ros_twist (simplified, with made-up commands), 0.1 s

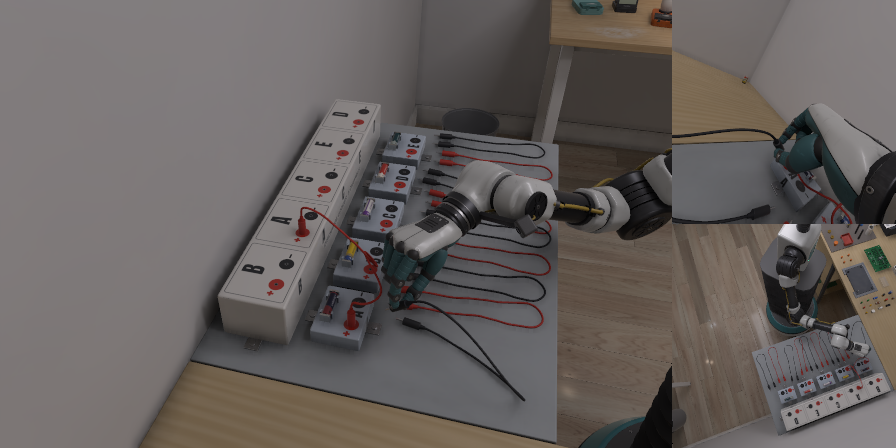R 631 -292 920, 52 21 -82, 83 10 55, 2, tips 15 35 124, 16 59 124, 7 45 63, -10 43 57, -22 42 51. Base. Camera 984 242 1576, -33 -71 -63, -90 44 -2

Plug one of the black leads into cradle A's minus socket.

twist: {linear: {x: 0.012, y: -0.010, z: 0.015}, angular: {x: 0.93, y: 0.10, z: -0.60}}
gripper: {position: 0.000}
thumb: {thumb_x: 0.000, thumb_y: 0.000, thumb_z: 0.000}
index: {index_x: 0.000, index_y: 0.000, index_z: 0.000}
middle: {middle_x: 0.000, middle_y: 0.000, middle_z: 0.000}
ring: {ring_x: 0.000, ring_y: 0.000, ring_z: 0.000}
little: {little_x: 0.000, little_y: 0.000, little_z: 0.000}
cmd_vel: {linear: {x: 0.000, y: 0.000}, angular: {z: 0.00}}
